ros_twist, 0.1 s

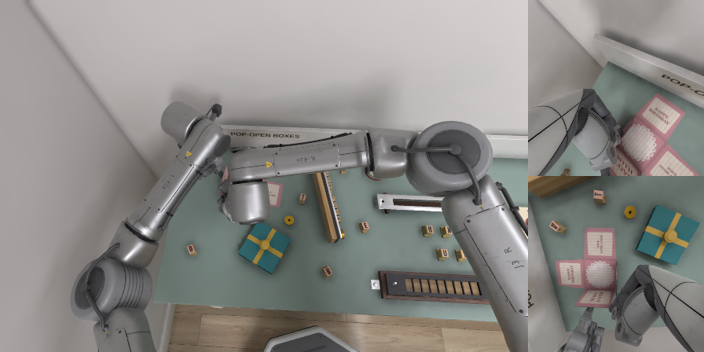R 664 147 90, 79 46 -40, -35 -20 -92, 0, tips 23 48 87, 19 52 134, 6 47 80, -11 44 71. L 719 143 68, -39 -47 -79, -51 -61 61, 0, tips 22 -47 87, 19 -52 135, 7 -47 80, -11 -44 72. Base. Camera 323 110 784, 45 -10 -89, -24 -97 -1

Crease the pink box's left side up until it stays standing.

right_twist: {linear: {x: 0.000, y: 0.000, z: 0.000}, angular: {x: 0.00, y: 0.00, z: 0.00}}
right_gripper: {position: 0.000}
right_thumb: {thumb_x: 0.000, thumb_y: 0.000, thumb_z: 0.000}
right_index: {index_x: 0.000, index_y: 0.000, index_z: 0.000}
right_middle: {middle_x: 0.000, middle_y: 0.000, middle_z: 0.000}
right_ring: {ring_x: 0.000, ring_y: 0.000, ring_z: 0.000}
left_twist: {linear: {x: -0.022, y: -0.055, z: -0.037}, angular: {x: -0.13, y: 0.09, z: 0.43}}
left_gripper: {position: 0.000}
left_thumb: {thumb_x: 0.000, thumb_y: 0.000, thumb_z: 0.000}
left_index: {index_x: 0.000, index_y: 0.000, index_z: 0.000}
left_middle: {middle_x: 0.000, middle_y: 0.000, middle_z: 0.000}
left_ring: {ring_x: 0.000, ring_y: 0.000, ring_z: 0.000}
cmd_vel: {linear: {x: 0.000, y: 0.000}, angular: {z: 0.00}}
